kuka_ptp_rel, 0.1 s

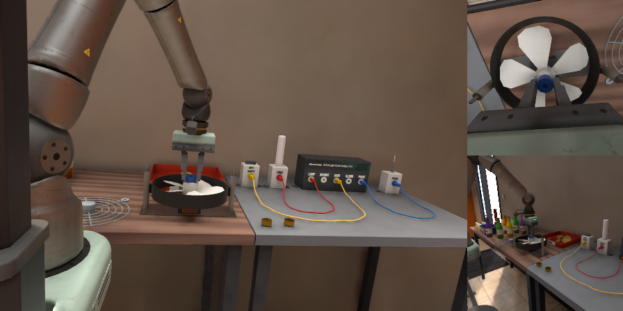R joints 31 21 -5 116 3 42 146, 405 -256 902, 1 0 -100, 6 100 0, 29. Torso joints 474. Base. Camera -460 -207 1130, 97 -18 -18, -17 -98 9

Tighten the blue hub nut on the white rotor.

GRIP(0.0)
